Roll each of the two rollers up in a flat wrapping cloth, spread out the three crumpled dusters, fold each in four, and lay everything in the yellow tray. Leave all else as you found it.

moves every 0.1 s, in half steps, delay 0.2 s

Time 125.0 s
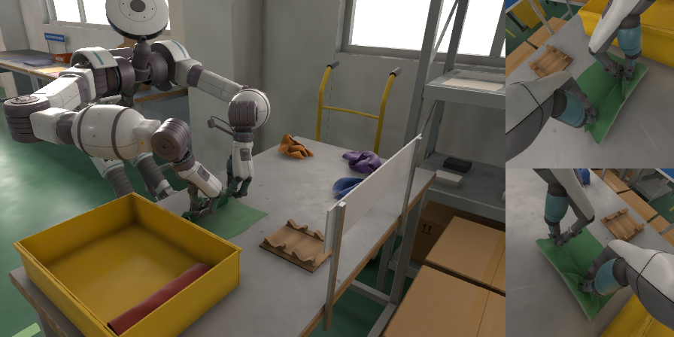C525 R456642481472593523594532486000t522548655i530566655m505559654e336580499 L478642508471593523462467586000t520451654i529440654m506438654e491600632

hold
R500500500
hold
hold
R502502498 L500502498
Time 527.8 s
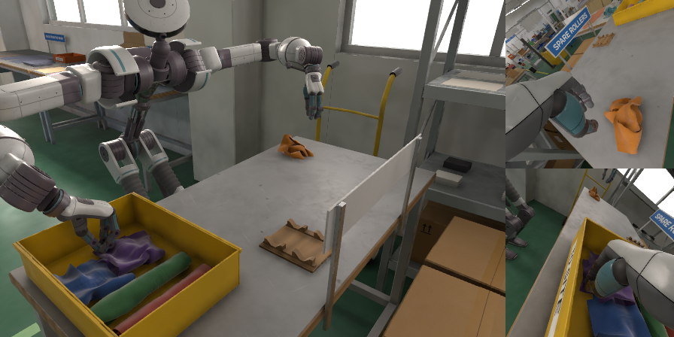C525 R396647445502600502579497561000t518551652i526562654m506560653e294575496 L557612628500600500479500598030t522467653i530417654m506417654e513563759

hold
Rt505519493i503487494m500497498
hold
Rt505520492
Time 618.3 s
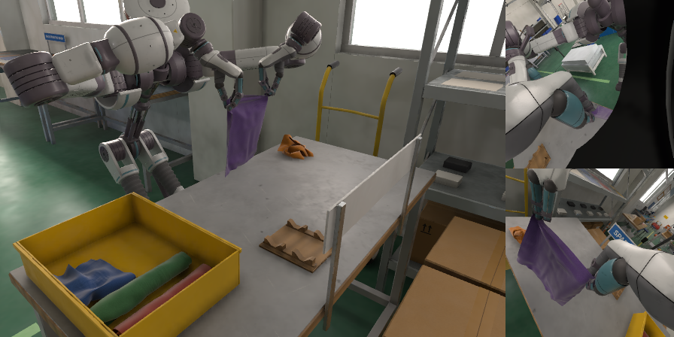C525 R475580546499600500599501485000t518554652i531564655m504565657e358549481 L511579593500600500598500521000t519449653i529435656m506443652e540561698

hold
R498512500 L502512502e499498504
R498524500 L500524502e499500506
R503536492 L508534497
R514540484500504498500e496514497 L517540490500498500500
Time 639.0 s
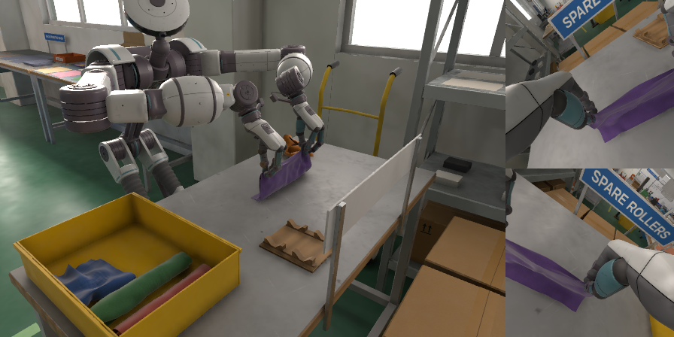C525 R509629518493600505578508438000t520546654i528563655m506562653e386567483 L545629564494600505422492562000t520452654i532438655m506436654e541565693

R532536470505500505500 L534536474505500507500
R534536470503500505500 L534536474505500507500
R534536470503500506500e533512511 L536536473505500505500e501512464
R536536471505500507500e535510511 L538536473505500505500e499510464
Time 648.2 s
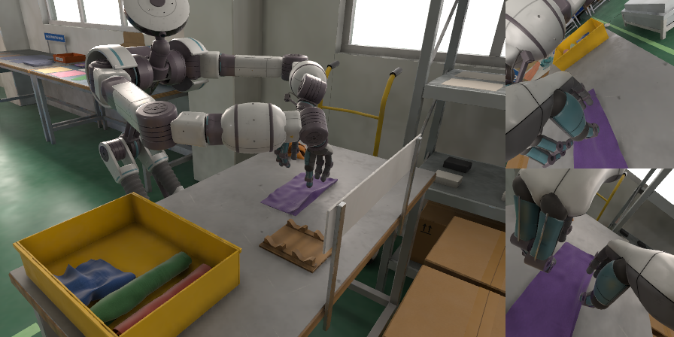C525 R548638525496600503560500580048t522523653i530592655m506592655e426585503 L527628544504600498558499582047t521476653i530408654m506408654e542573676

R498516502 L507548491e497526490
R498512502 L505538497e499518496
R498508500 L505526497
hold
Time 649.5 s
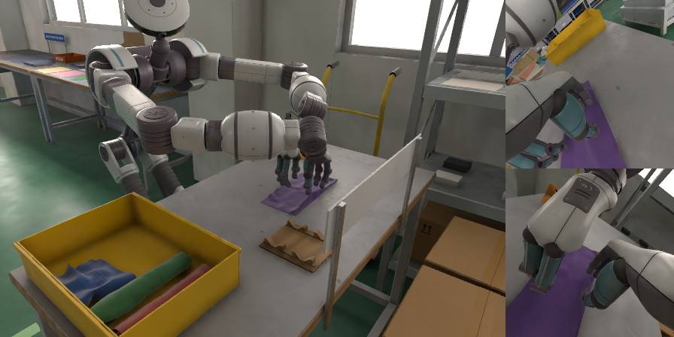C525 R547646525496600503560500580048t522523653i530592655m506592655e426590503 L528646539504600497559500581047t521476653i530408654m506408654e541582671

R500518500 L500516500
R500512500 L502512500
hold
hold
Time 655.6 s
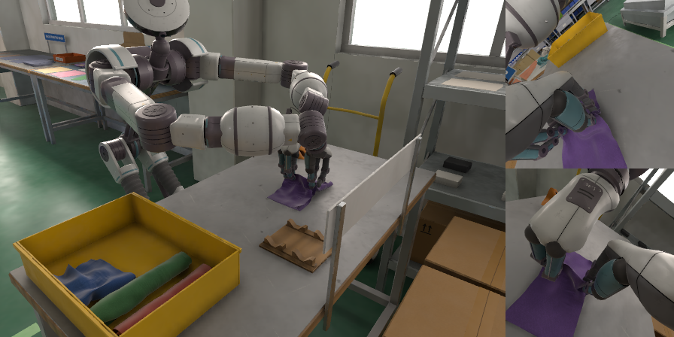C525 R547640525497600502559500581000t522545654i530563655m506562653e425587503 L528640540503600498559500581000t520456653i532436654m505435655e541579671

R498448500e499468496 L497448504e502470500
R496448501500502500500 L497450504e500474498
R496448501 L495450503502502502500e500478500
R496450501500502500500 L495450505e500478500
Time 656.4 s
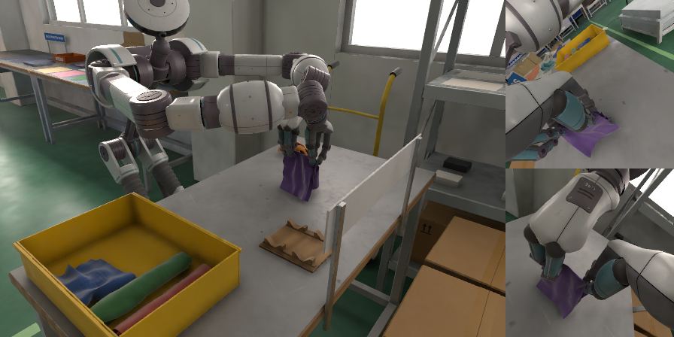C525 R546619526497600502561500579000t522545654i530563655m506562653e424575500 L527619541503600498561500579000t520456653i532436654m505435655e541569672

R494464503500502500500 L493464507
R496474501 L493476505
R498484502 L495482503
R500490500 L500492502500502500500
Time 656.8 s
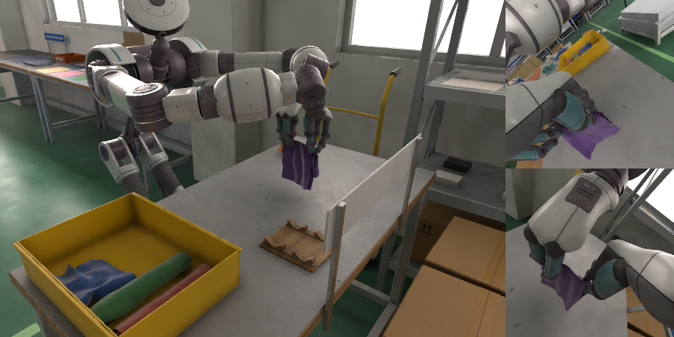C525 R545610527497600502562500579000t522545654i530563655m506562653e423571499 L525609542503600498561500579000t520456653i532436654m505435655e541565673

R500496498 L500496502
hold
hold
hold
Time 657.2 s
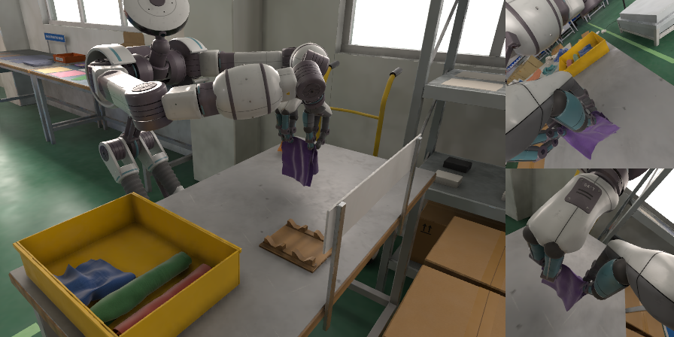C525 R544607528497600502562500578000t522545654i530563655m506562653e422570499 L525607542503600498562500578000t521456653i532436654m505435655e541564673

hold
hold
hold
hold
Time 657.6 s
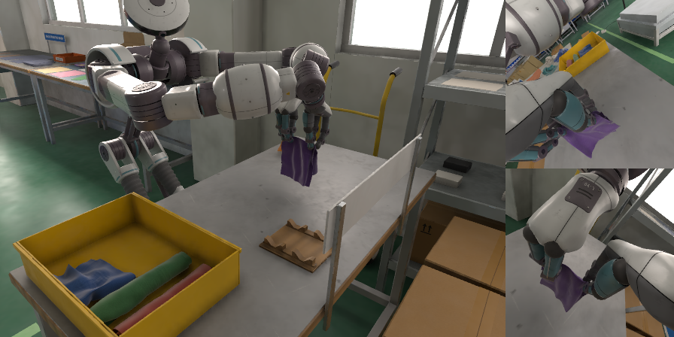C525 R544607527497600502562500578000t522545654i530563655m506562653e422570499 L525607542503600498562500578000t521456653i532436654m505435655e541564673

hold
hold
hold
hold
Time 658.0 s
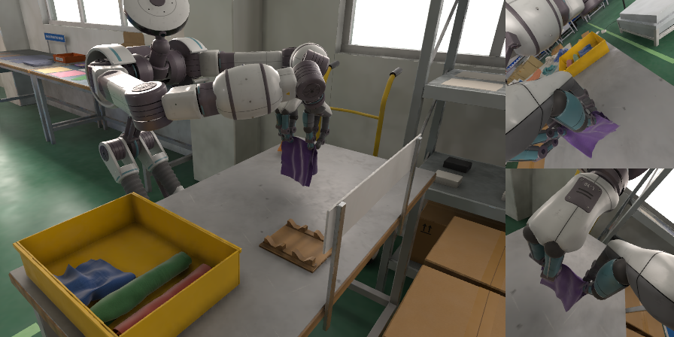C525 R544607527497600502562500578000t522545654i530563655m506562653e422570499 L525607542503600498562500578000t521456653i532436654m505435655e541564673

hold
hold
hold
hold
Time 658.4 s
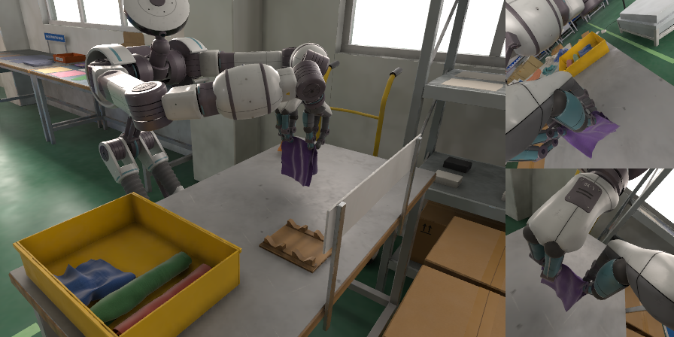C525 R544607527497600502562500578000t522545654i530563655m506562653e422570499 L525607542503600498562500578000t521456653i532436654m505435655e541564673

R493492495 L490494499
R483484492 L480484495
R471472488 L471472492
R463464487 L463464489
R460458484 L457460486e496470483
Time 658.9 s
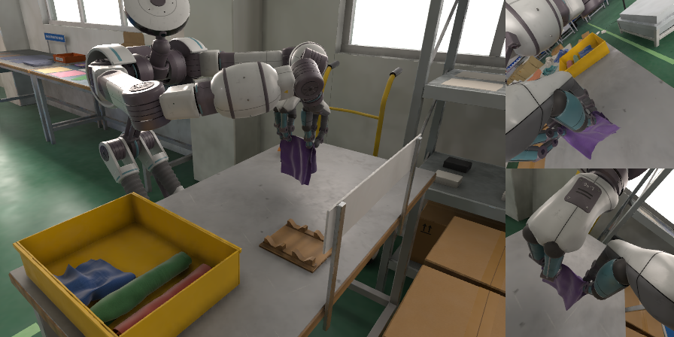C525 R542605527497600502562500578000t522545654i530563655m506562653e421570498 L523605542503600497562500578000t521456653i532436654m505435655e541564672

R456458484e463476479 L454458486
R454458484e460480480 L452456485
R452454481e458480480 L450456485
R448464481e456486480 L448464483
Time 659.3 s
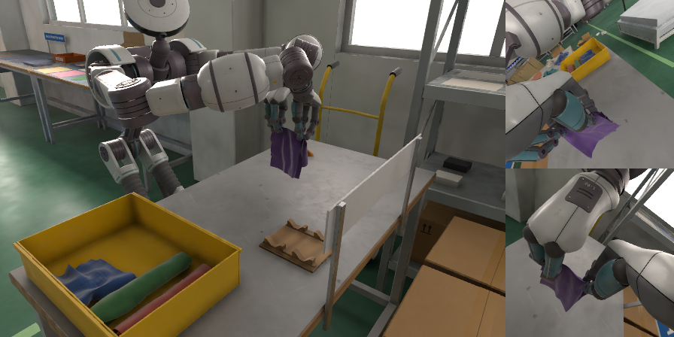C525 R533597524497600502562500578000t522545654i530563655m506562653e414567494 L514597539503600498562500578000t521456653i532436654m505435655e541558669

R444474478 L444476482
R445476474 L443476476
R441486474 L439486475
R439490473 L439488475
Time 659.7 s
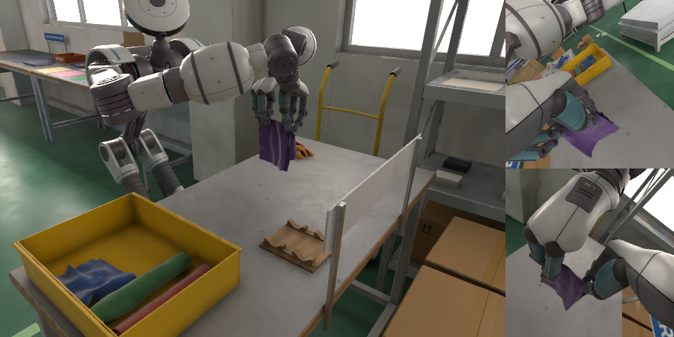C525 R523589520497600502562500578000t522545654i530563655m506562653e404563490 L503589535503600498562500578000t521456653i532436654m505435655e539553664

R439490473e442496482 L437490477e488480468
R439488473 L438490477e488478468
R441488476 L438490477e487480464
R447492477 L446492479
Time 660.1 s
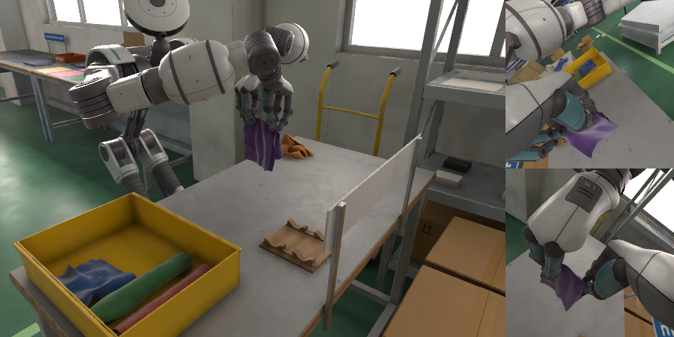C525 R510587514497600502562500578000t522545654i530563655m506562653e393564485 L491587529503600498562500578000t521456653i532436654m505435655e537550657

R456492480 L454492482
R468496485 L467496487
R479498489 L477498491
R489500494 L488498496
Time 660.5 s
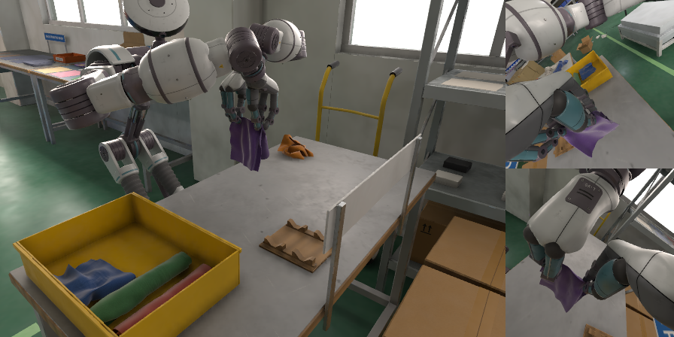C525 R500585510498600502562500578000t522545654i530563655m506562653e383564482 L481585525503600498562500578000t521456653i532436654m505435655e535547650

R496500497
hold
hold
hold
L498502500
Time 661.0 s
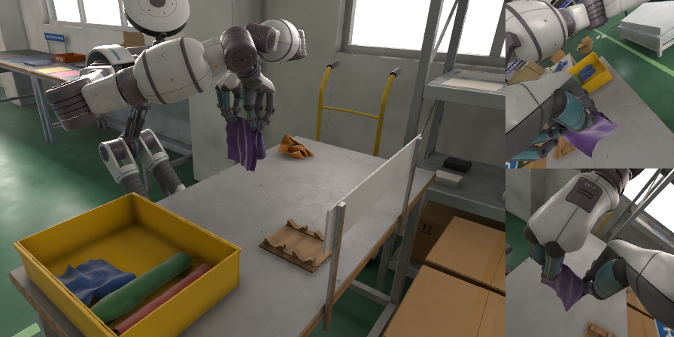C525 R498585509497600502562500578000t522545654i530563655m506562653e380564482 L479584524503600498562500578000t521456653i532436654m505435655e534546648

hold
B500497500
B500492500
B500486500
B500481500
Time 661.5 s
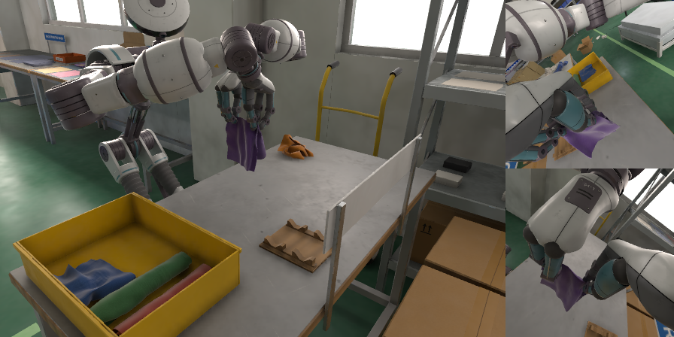C525 R498585509497600502562500578000t522545654i530563655m506562653e380564481 L478584524503600497562500578000t521456653i532436654m505435655e534546648

B500477500
B500473500
B500470500
B500467500
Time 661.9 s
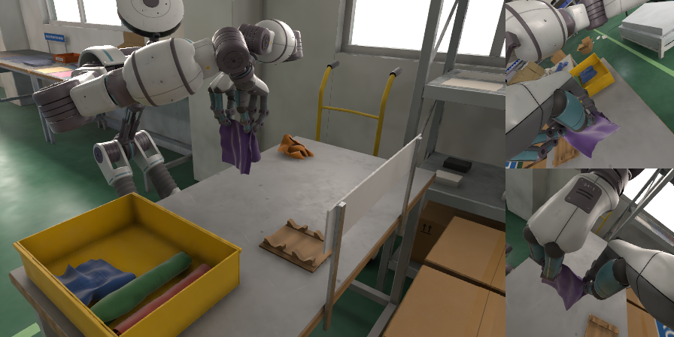C525 R492585502497600502562500578000t522545654i530563655m506562653e375564476 L473585517503600497562500578000t521456653i532436654m505435655e530546642

B500464499
B500462499
B500462500
B500462500
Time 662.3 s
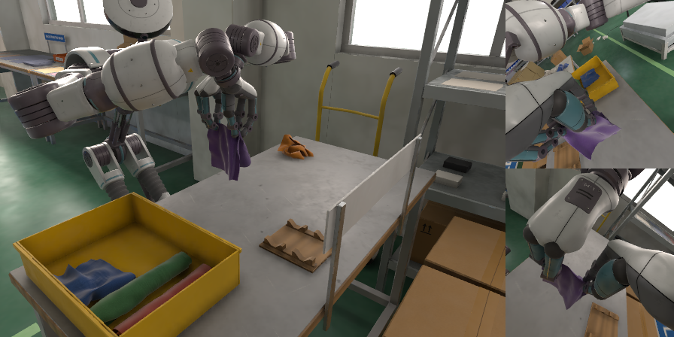C525 R483585491497600502562500578000t522545654i530563655m506562653e367564465 L464584506503600497562500578000t521456653i532436654m505435655e521546632

B500462500
B500463500
B500465500
B500467499
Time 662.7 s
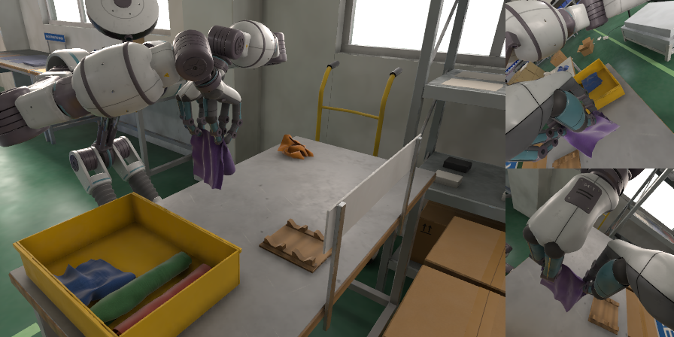C525 R474585480497600502562500578000t522545654i530563655m506562653e357564453 L455585495503600498562500578000t521456653i532436654m505435655e511546619

R502500500 B500471499
B500475500
B500479500
B500483500
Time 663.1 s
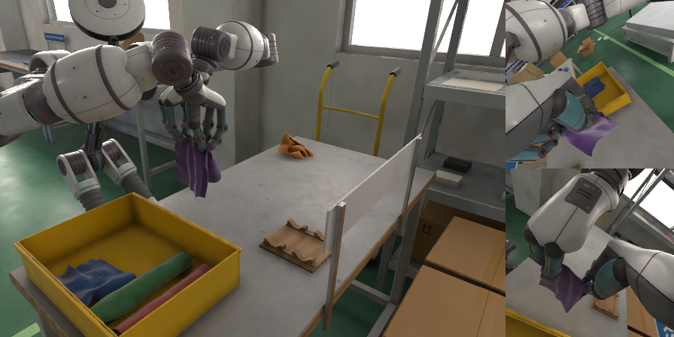C525 R464585467497600502562500578000t522545654i530563655m506562653e348564442 L445585483503600498562500578000t521456653i532436654m505435655e503546608

B500488500
B500493500
hold
hold
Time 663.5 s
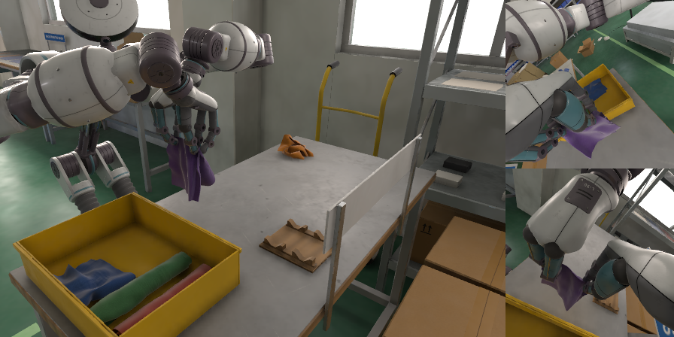C525 R461585463497600502562500578000t522545654i530563655m506562653e343564436 L441585478503600498562500578000t521456653i532436654m505435655e498546602

hold
hold
hold
hold
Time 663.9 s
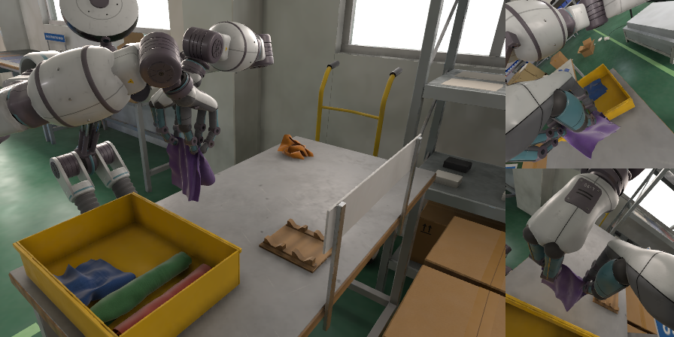C525 R461584463497600502562500578000t522545654i530563655m506562653e343564436 L441584478503600497562500578000t521456653i532436654m505435655e498546602

hold
hold
R500500500
R500500500 L500500500
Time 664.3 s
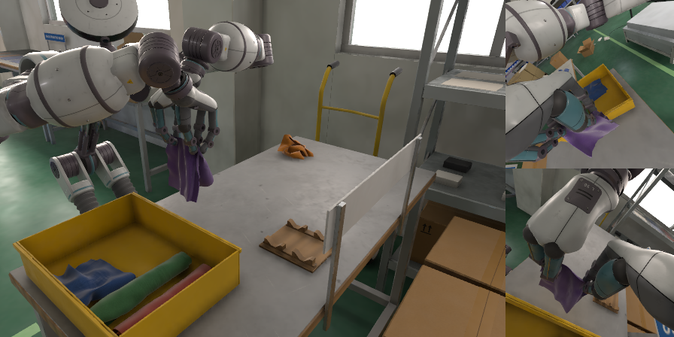C525 R461585463497600502562500578000t522545654i530563655m506562653e343564436 L441585478503600498562500578000t521456653i532436654m505435655e498546602

hold
hold
hold
hold
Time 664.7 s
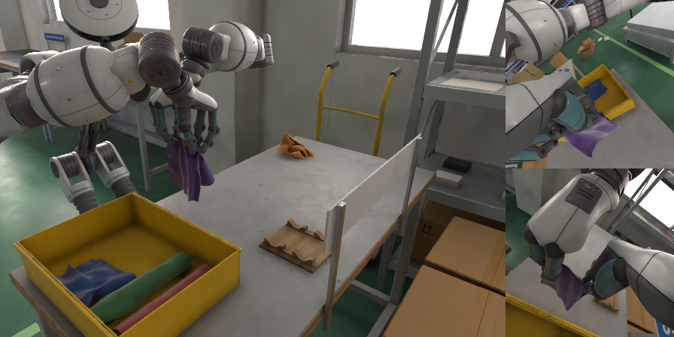C525 R461584463497600502562500578000t522545654i530563655m506562653e343564436 L441584478503600497562500578000t521456653i532436654m505435655e498546602

hold
hold
hold
hold
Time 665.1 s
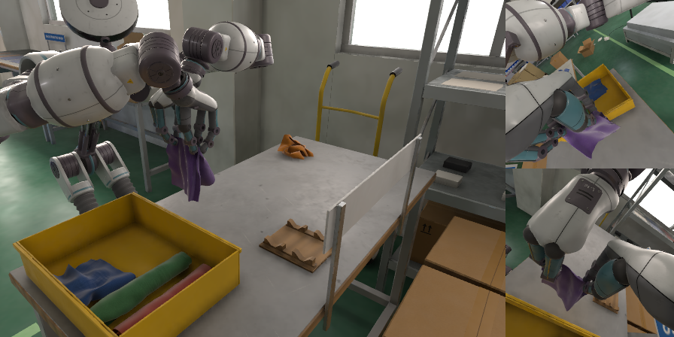C525 R461585463497600502562500578000t522545654i530563655m506562653e343564436 L441585478503600497562500578000t521456653i532436654m505435655e498546602

hold
hold
hold
hold
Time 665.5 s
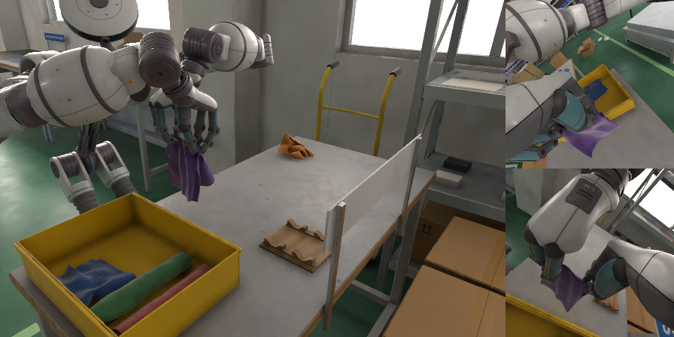C525 R461585463497600502562500578000t522545654i530563655m506562653e343564436 L441585478503600497562500578000t521456653i532436654m505435655e498546602

R498500498 L498500500
R493500493 L493500495
R484500486 L484500488
R475500478 L473500478
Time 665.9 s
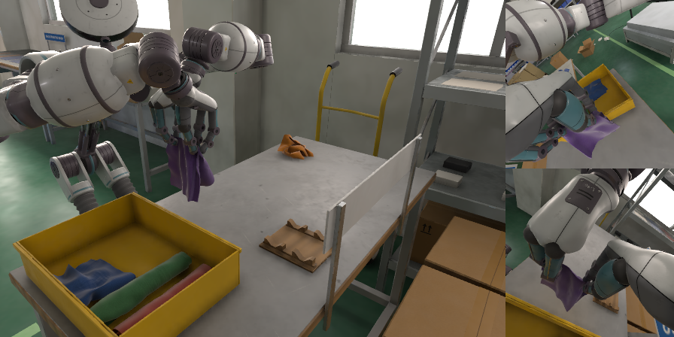C525 R460585462497600502562500578000t522545654i530563655m506562653e343564435 L441585477503600497562500578000t521456653i532436654m505435655e498546601

R466500471 L464500471
R460500466 L460500466e483490461
R457500464 L456500466e479484459
R457500464 L456498466
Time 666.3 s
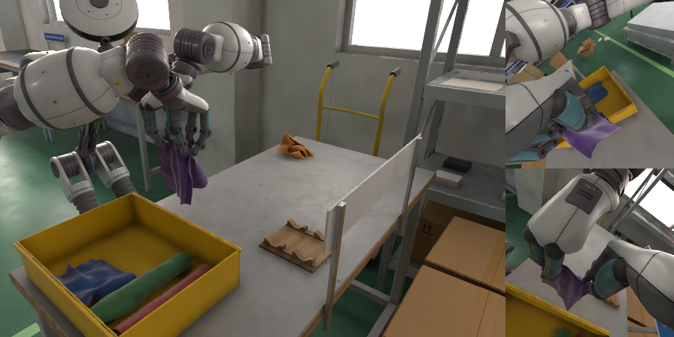C525 R456585459497600502562500578000t522545654i530563655m506562653e338565435 L436585474503600498562500578000t521456653i532436654m505435655e496546596

R457500464e460500497 L456500466
R459498462e464498497 L457498464
R459500462e462498499 L457500464500498500500
R459502464 L457504464
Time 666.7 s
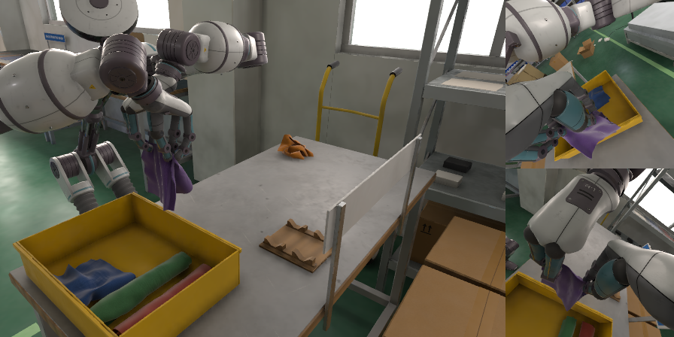C525 R446584450497600502562500578000t522545654i530563655m506562653e330566434 L427584465503600498563500578000t521456653i532436654m505435655e492543587

R457502462 L457504464
R457514462 L456512466
R461514462 L459512464
R464518465 L460520464e475500462
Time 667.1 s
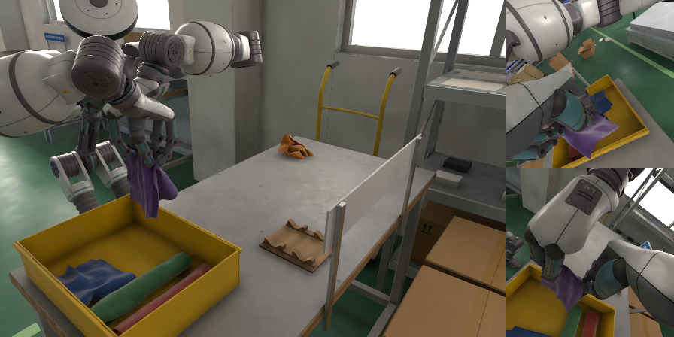C525 R437585442497600502562500578000t522545654i530563655m506562653e322566433 L418585458503600498562500578000t521456653i532436654m505435655e487542578

R466526467e465506501 L466528469
R471538474 L473536476
R480544481 L480546485
R493554493 L491552495
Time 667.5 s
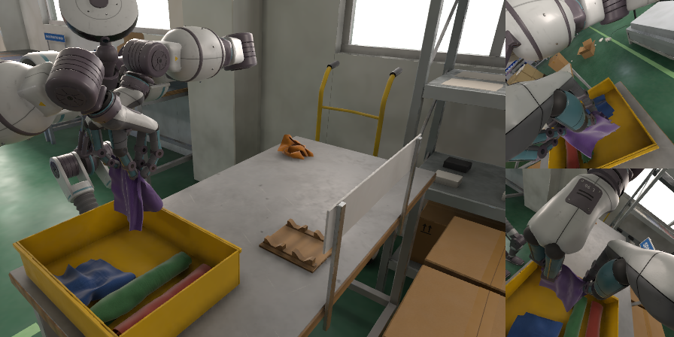C525 R430590435497600502562500578000t522545654i530563655m506562653e315568433 L410590450503600498562500578000t521456653i532436654m505435655e482542570

R502554500 L502556502500500500500e504520499
R509556507502500498500e492520501 L507556509502500498500
R512552514505500497500e494518501 L510554514505500497500
R514548518505500495500 L514548518505500495500
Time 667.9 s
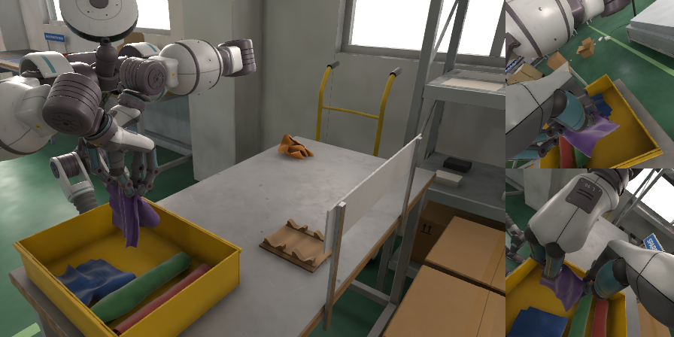C525 R428601434497600502562500578000t522545654i530563655m506562653e312572433 L409601449503600498562499578000t521456653i532436654m505435655e481547567

R517548521507498493500 L515548522507500495500
R518540519507500493500 L517540521507500495500
R518532517507500493500 L516534518507500495500
R512524514505500495500 L512524516507500495500
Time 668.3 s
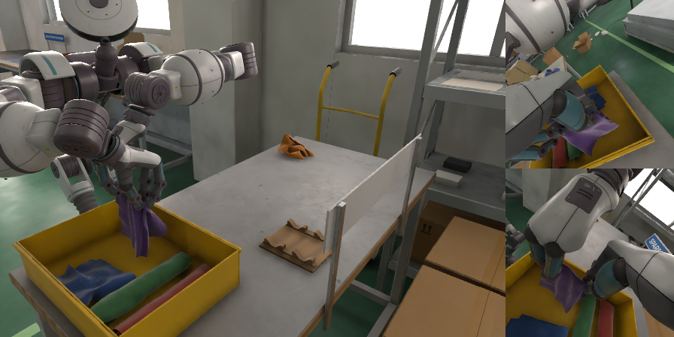C525 R431611438501600507562494578000t522545654i530563655m506562653e311577433 L412611453506600502562494578000t521456654i532436654m505435655e482550569

R509516511 L507516511
R503506505502500498500
hold
hold
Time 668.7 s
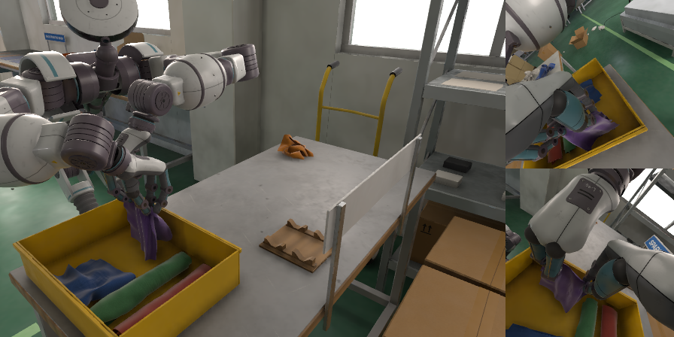C525 R434615441503599510562490578000t522545654i530563655m506562653e311580434 L414616456509599506562490578000t521456654i532436654m505435655e483551569

hold
hold
R502500500
hold
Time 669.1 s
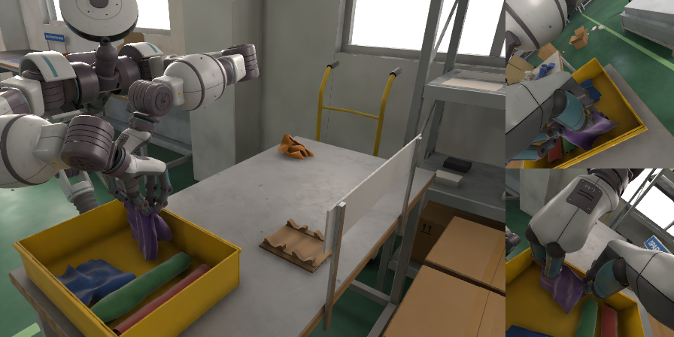C525 R434616441504599511562489578000t522545654i530563655m506562653e311580434 L414616456509599506562490578000t521456654i532436654m505435655e483552569

hold
hold
hold
hold
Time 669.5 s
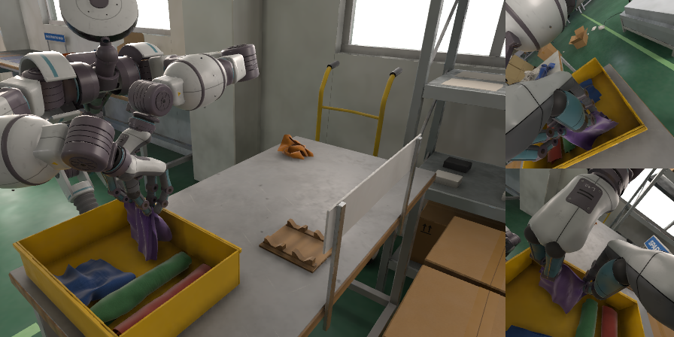C525 R434616441504599511562489578000t522545654i530563655m506562653e311581434 L414616456509599506562490578000t521456654i532436654m505435655e483552569

hold
hold
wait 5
R500508498502500498500 L500508500502500498500
R498518498503500496500 L498518498505500497500
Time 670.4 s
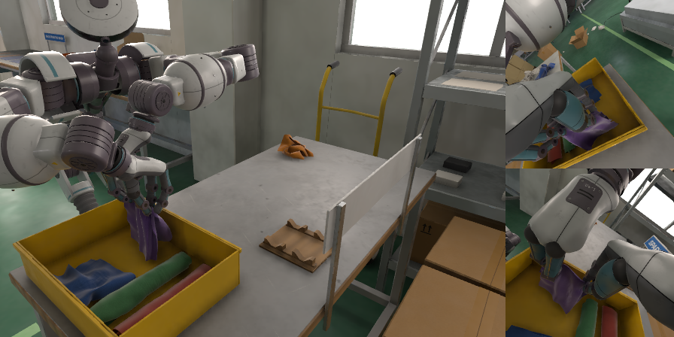C525 R434616441504599511562489578000t522545654i530563655m506562653e311581434 L414616456509599506562490578000t521456654i532436654m505435655e483552569

R489526488505500497500 L489526488507500495500
R483528477505500495500e479508503 L481528479505498495500e474498466
R476528468505500495500e477504503 L474532472505498497500e471500462
R474530468505500497500 L472532468503500496500
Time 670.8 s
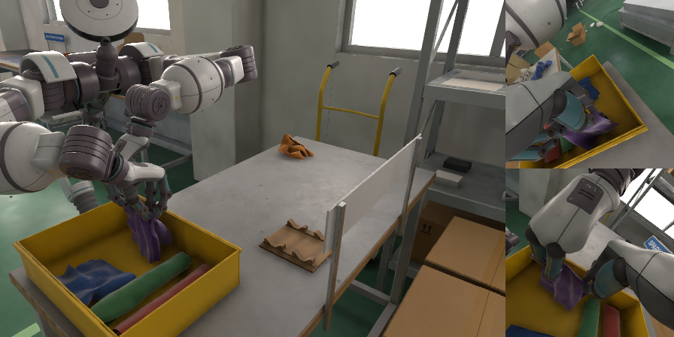C525 R433620440506599513562486578000t522545654i530563655m506562653e309582434 L414619455511599509562486577000t521456654i532436654m505435655e482552567

R474532468 L472532468
R476534468 L474532468502500498500
R476534466 L474534468
R474534466500500500500 L474534468
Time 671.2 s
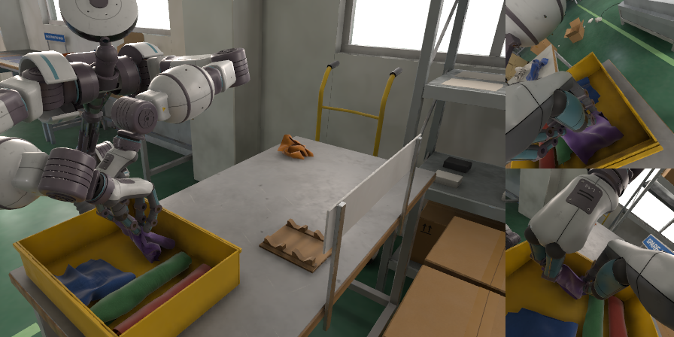C525 R428626433508598516561483577000t522545654i530563655m506562653e305584434 L408626448513599511561483577000t521456654i532436654m505435655e476554559

R474532468 L472534470e476534470
R474532468 L472532470e478548473
R474532468 L472532468e477562475
R476530468 L472532468e472566470
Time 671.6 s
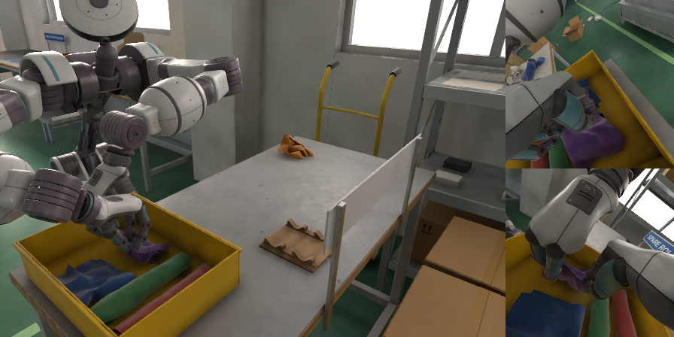C525 R422633427508598516561483577000t522545654i530563655m506562653e302586435 L403633442513598512561482577000t521456654i532436654m505435655e470560552

R474532468 L472532468e471566474
R474532468 L472532468e469562476
R476526468 L474526470e469542478
R481522475 L477522477
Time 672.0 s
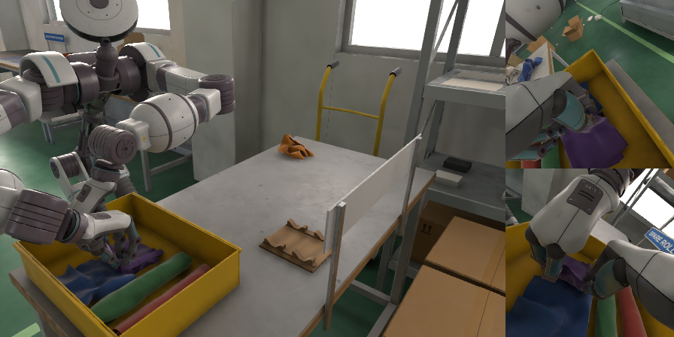C525 R418639421508598516561483577000t522545654i530563655m506562653e300588436 L399639436513598512561482577000t521456654i532436654m505435655e465573546

R486514482 L484514482
R491510489 L489512488
R495506493
hold
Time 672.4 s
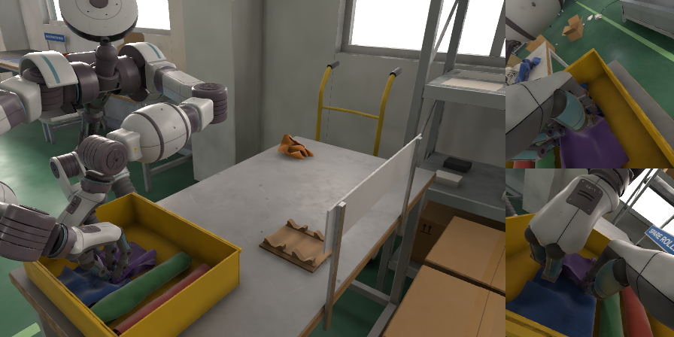C525 R414644415508598516561483577000t522545654i530563655m506562653e299589436 L394644430513598512561482577000t521456654i532436654m505435655e459579541

L498500500
hold
hold
L500502500498500502500t504468488
R500502498498500502500t502522492i499488495m500499498 L498502500496500501500t503477492i497510495m501506496
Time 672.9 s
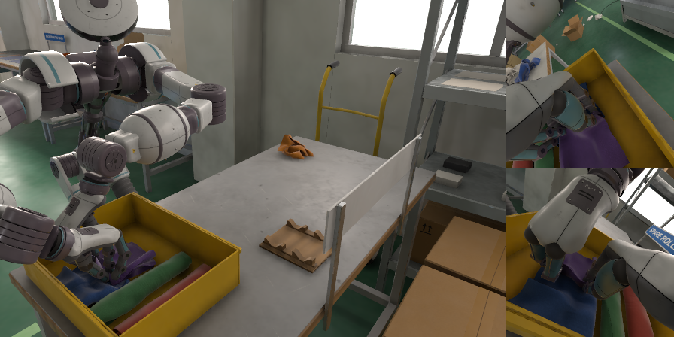C525 R413644415508598516561483577000t522545654i530563655m506562653e299589436 L394644430513598512561482577000t521456654i532436654m505435655e458580541

R500504498495500503500t500505497i499504499m500509500 L498504500495500503500t502494497i497496499m500494498
R500506498493500505500t500493500i499514501m500514501 L496504497493500505500t501506499i499486500m500487499
R499506496491500507500t500490500i499517500m500515501 L499506496493500507500t501509500i499487500m500488499
R497504495491500507500t500488501i500514499m500510501 L499504496493500507500t501511501i499489500m500491500
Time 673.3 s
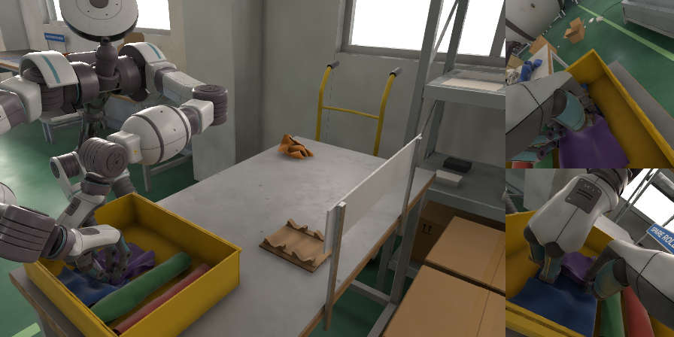C525 R413645414506599514562485577000t521547653i530567655m506568653e299589436 L393645430512599509561486578003t520454652i530432654m506430654e459581542

R496502497493500505500t500495500i500505499m500504501 L498504498493500505500t500504501i499496501m500497501
R498502498495500505500t500499500i500499500 L498502498493500505500i500500501
R498502498495500503500t500501500i500498500 L498502498m500501500
L498502498498500502500t500499500
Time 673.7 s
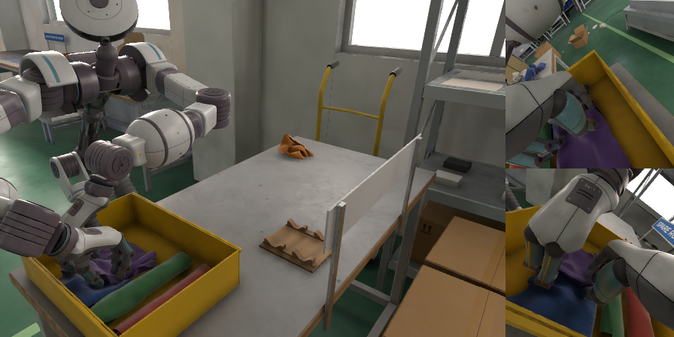C525 R412646413502600508562492578024t522536653i530581654m506580655e299588436 L393646429508600504562492578024t521464653i529419655m505420655e461584544

R498500500498500502500 L498500498498500502500
hold
hold
hold
